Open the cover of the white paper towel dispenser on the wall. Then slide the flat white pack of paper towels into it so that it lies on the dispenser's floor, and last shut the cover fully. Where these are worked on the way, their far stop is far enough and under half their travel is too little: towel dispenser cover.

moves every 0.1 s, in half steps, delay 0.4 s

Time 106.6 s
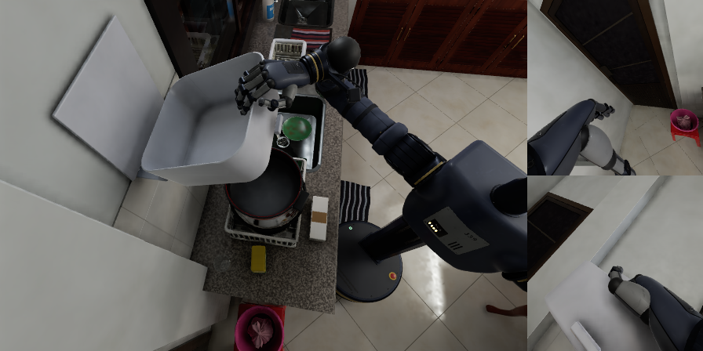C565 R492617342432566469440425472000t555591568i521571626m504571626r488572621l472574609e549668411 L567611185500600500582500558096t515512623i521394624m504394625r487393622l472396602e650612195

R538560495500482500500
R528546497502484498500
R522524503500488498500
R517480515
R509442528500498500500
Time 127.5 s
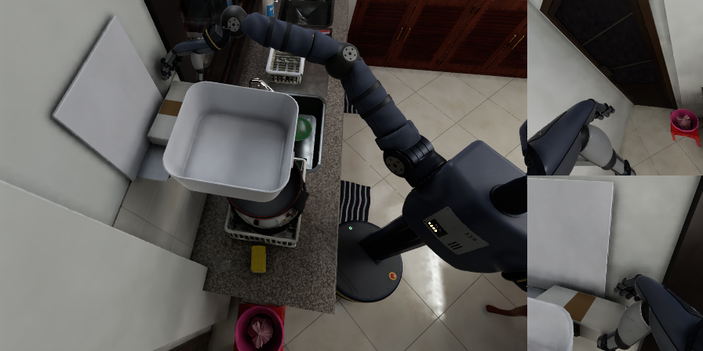C565 R435640396464579450407474526081t515499624i521595626m504595625r488596621l472594608e549635401 L567611185500600500582500558096t515512623i521394624m504394625r487393622l472396602e650612195

hold
R500502516495502504500t500505500i500497500m500496500r500495500l500495502
R498506532491504507500t500513500i500490500m500488500r500487500l500487502
R498512538490504509500t500513500i500490500m500488500r500487500l500488501
R499514535490504509500t500512500i500490500m500488500r500488500l500490499
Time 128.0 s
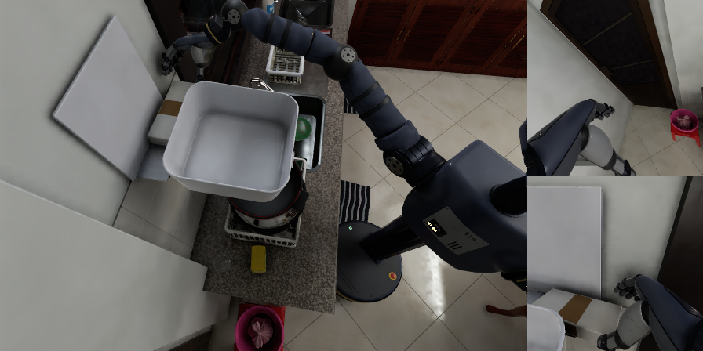C565 R435639398465578449407475526081t515499624i521595626m504595625r488596621l472594607e548635401 L567611185500600500582500558096t515512623i521394624m504394625r487393622l472396602e650612195

R501522525493502504500t500511500i500490500m500488500r500489500l500497499
R499528513496500501500t500504500i500489500m500495500r500495500l500496500
R499530502498498499500t500502500i500495500m500495500r500496500
R499530496t500499500m499500500
R496526485499496496500t500507499i500495499m500497499
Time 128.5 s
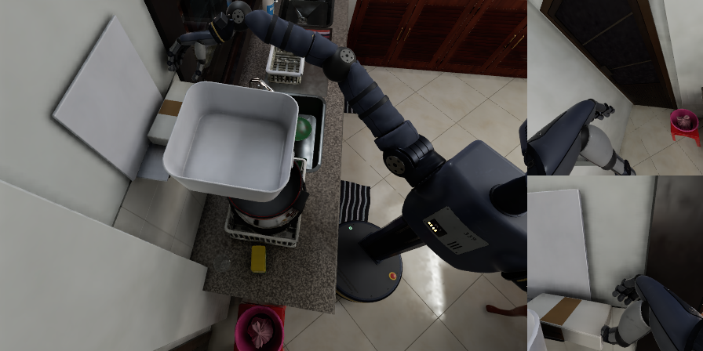C565 R435643406458572444409472531048t515516624i521580626m504578625r488578621l473578609e549642405 L567611185500600500582500558096t515512623i521394624m504394625r487393622l472396602e650612195

R494522472t500502500i500498500m500499500e500498500
R491512461499498496500t500506499i500495499m500498500
R490502451499498498500t500499500i500501500m500500501
R489500445499496498500
R489498445t500498501i501502500
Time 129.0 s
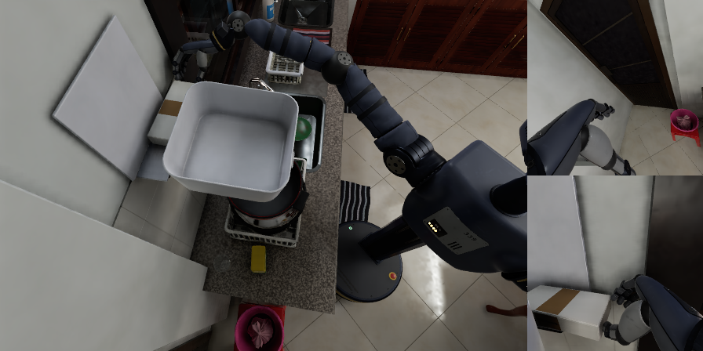C565 R434650403461572442408474529036t515521624i521572625m504573625r488574621l473575609e549645406 L567611185500600500582500558096t515512623i521394624m504394625r487393622l472396602e650612195

R487500447499498498500i501502500
R488502449499498498500
R490502457499498498500
R492500465499498498500
R497500480
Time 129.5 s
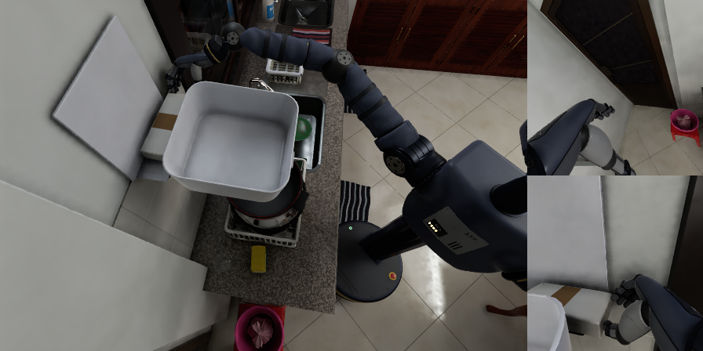C565 R431650390464572441407476527037t515521624i521573625m504573626r488574621l473575609e548642404 L567611185500600500582500558096t515512623i521394624m504394625r487393622l472396602e650612195

Ri500499501
R500498500
Ri499499500
R500500500
R501500504t500501500i500497500m500499500r500496500l500496500
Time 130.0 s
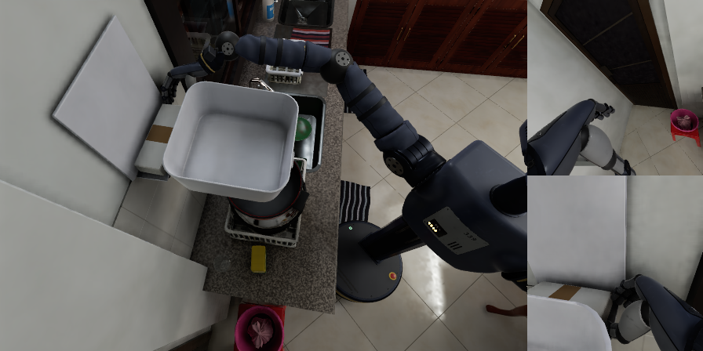C565 R429651382466572440406477526038t515521625i522574626m504573626r488574621l473575609e546640402 L567611185500600500582500558096t515512623i521394624m504394625r487393622l472396602e650612195

R506500521t500507499i500495499m500497499r500492500l500493500
R515498546t500503500i500497500r500498500l500498500
R529496569505496505500t501507499i500496499m500497499r500496500l500496500
R541494580513494509500t500499500i500501500m500499500r500502500l500502500
R550494567522500504500r500502500
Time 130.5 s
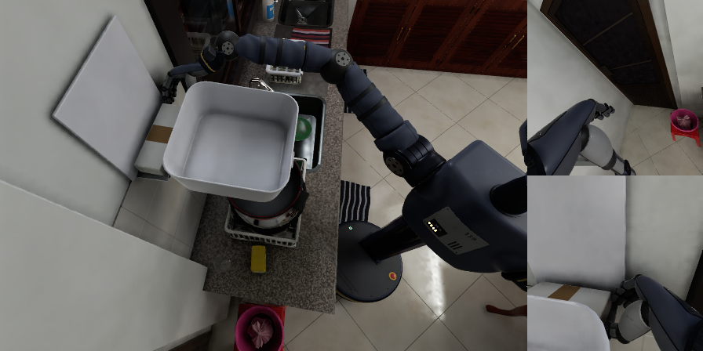C565 R429651384466572440406477526033t515523624i521570626m504572626r488569621l472571609e547641402 L567612185500600500582500558096t515512623i521394624m504394625r487393622l472396602e650612195

R554492545527508499500
R558494530529514498500e571466530
R560512506523514502500e587458528
R562534485517512508500
R564550478511508511500
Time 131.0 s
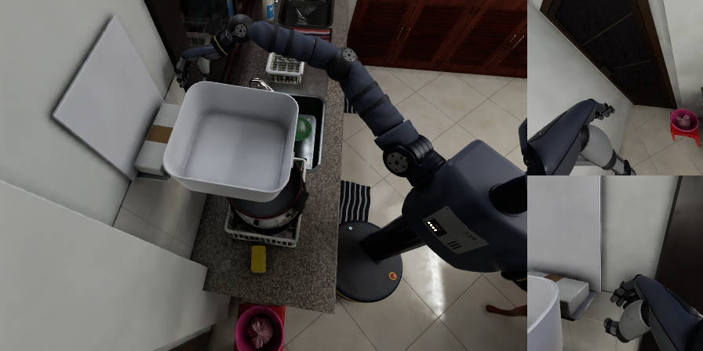C565 R440650401463579451407471523030t515524624i521570625m504570625r488570621l472572609e556644411 L567611186500600500582500558096t515512623i521394624m504394625r487393622l472396602e650612195

R566574482507502525500
R564600484502494539500
R560608475499486550500e564538528
R549602468500484554500e538564531
R545594452500482554500e512580530
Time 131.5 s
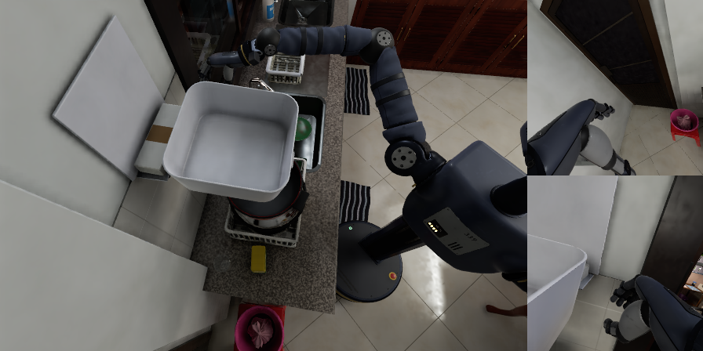C565 R456660400450580467414457527031t515524624i521570625m504570625r488570621l472572609e581635417 L567612184500600500582500558096t515512623i521394624m504394625r487393622l472396602e650612195

R545590431502476551500e492578523
R550582418501468548500
R552570411502458543500
R550548409501448541500
R542524414502438543500
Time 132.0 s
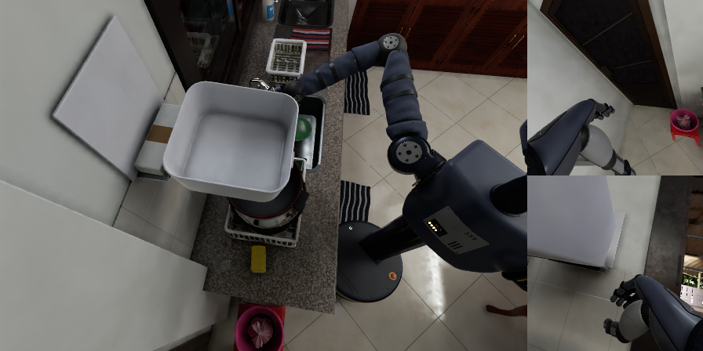C565 R470685389424549458441421515031t515524624i521570625m504570625r488570621l472572609e590650424 L567611185500600500582500558096t515512623i521394624m504394625r487393622l472396602e650612195

R528496422504436543500
R511468435507440540500
R501444452509454531500
R501430475505474517500
R508420485502494508500
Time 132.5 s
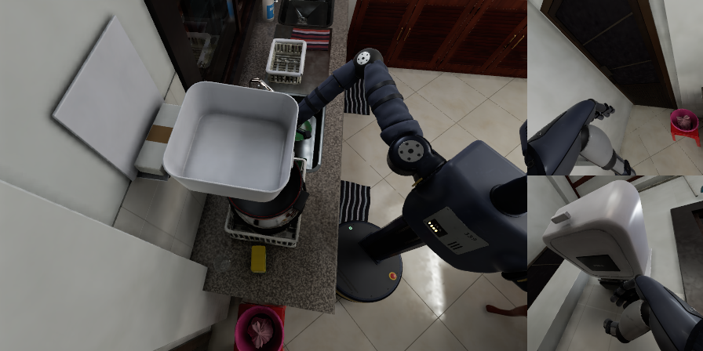C565 R482693365438520424476403494031t515524624i521570625m504570625r488570621l472572609e574661423 L567611185500600500582500558096t515512623i521394624m504394625r487393622l472396602e650612195

R520412482501510502500
R521406478500518500500
R513398473501522502500
R498398471501524502500m500503501e546498510
R480402474500526500500m500504501
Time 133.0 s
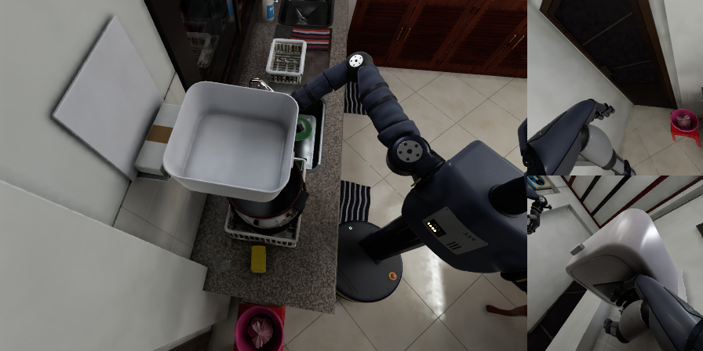C565 R484675357451516414492401487029t515524624i521570625m504568625r488570621l472572609e574659423 L567612185500600500582500558096t515512623i521394624m504394625r487393622l472396602e650612195

R464406483500526500500m500502500r500502500
R454410490500524500500m500500499
R443416497501524502500m500499500r500503500
R437420505501524502500
R434426510500524500500
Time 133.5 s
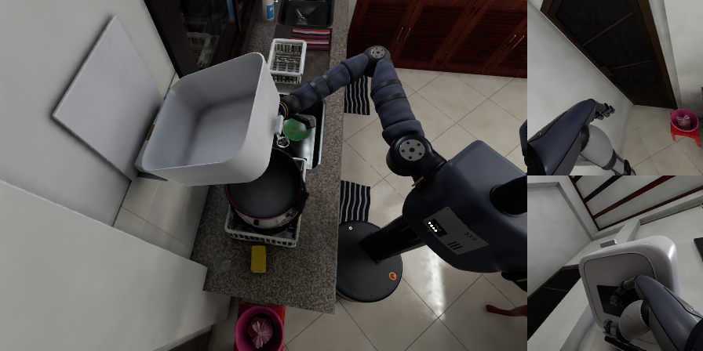C565 R481649351434515427489401489031t515524624i521570625m504571626r488569621l472572609e583658425 L567611185500600500582500558096t515512623i521394624m504394625r487393622l472396602e650612195

R429430513500524500500r499502501l499502500
R427442512500522500500l498503500
R430460509500520500500r500499500
R440476508500516500500l498503500
R450486508501514502500l498503500
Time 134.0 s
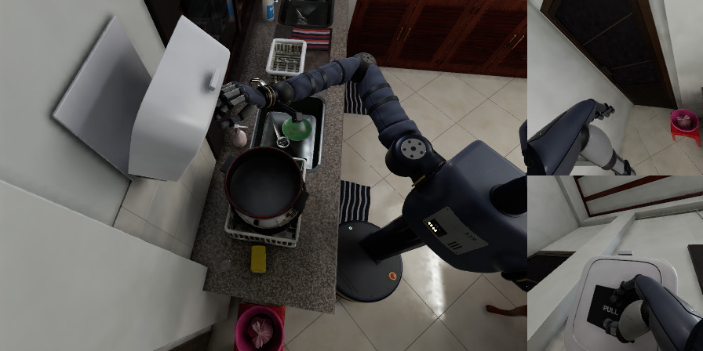C565 R464628353419515443487401491031t515524624i521570625m504570625r488571622l474570609e570664422 L567611185500600500582500558096t515512623i521394624m504394625r487393622l472396602e650612195

R462492506501510502500
R472496504500508500500
R482496503r500501500
Rl501499500
hold
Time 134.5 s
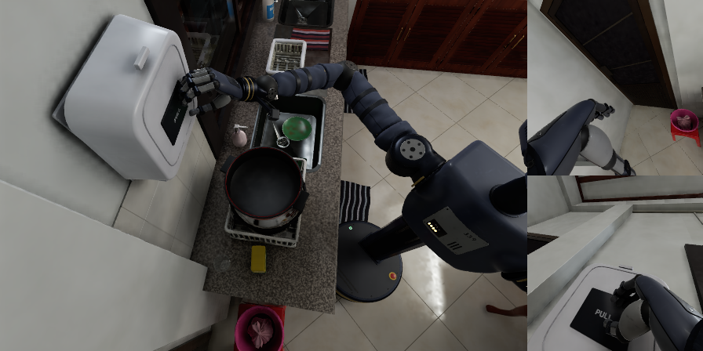C565 R449621355413515454487401493031t515524624i521570625m504570626r488570621l472574609e558665417 L567611185500600500582500558096t515512623i521394624m504394625r487393622l472396602e650612195

Rr499502501l500499500
hold
R509504504t500491500i500509500m500509500r499510501l500507500
R529508508t500483500i500517500m500517500r499520501l500517500
R556510514t500476500i500523500m500523500r500525500l500522497
R578512518t500475500i500521501m500524500r501520499l500520494
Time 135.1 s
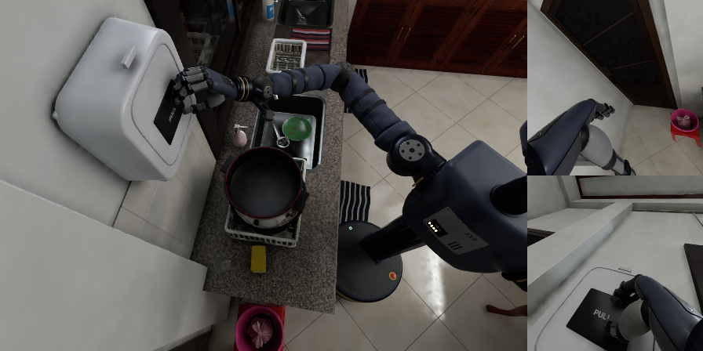C565 R447620355412515456487401493031t515524624i521570625m504570626r488569621l472573609e557664416 L567611185500600500582500558096t515512623i521394624m504394625r487393622l472396602e650612195

R589512521t500480498i500518498m500519499r501517499l500514494e585488530
R589514521i500510498m500511499r500511500
R573512517r500506500
R551510511
R526508505
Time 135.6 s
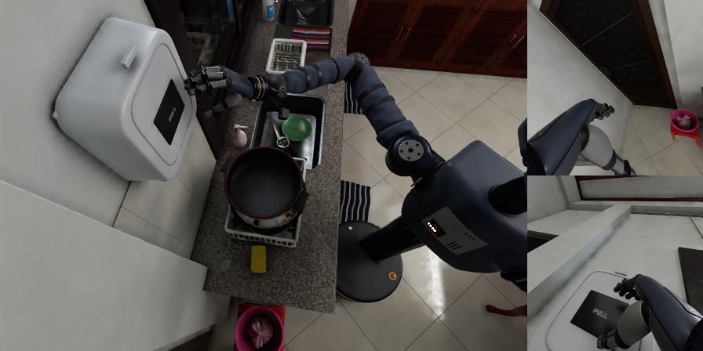C565 R462623359411515456486401493095t515492624i521602626m504602626r488601622l472602604e573660422 L567611185500600500582500558096t515512623i521394624m504394625r487393622l472396602e650612195

R509504502
hold
hold
hold
hold
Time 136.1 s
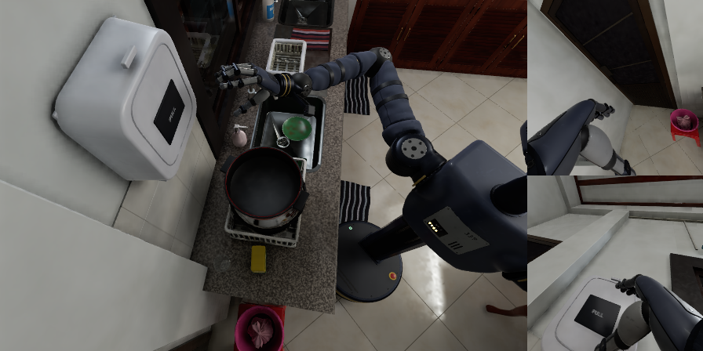C565 R474625362412515456486401493096t515488623i521606624m504606625r488607622l472603603e586660425 L567611185500600500582500558096t515512623i521394624m504394625r487393622l472396602e650612195

hold
hold
R500498500
hold
hold
hold
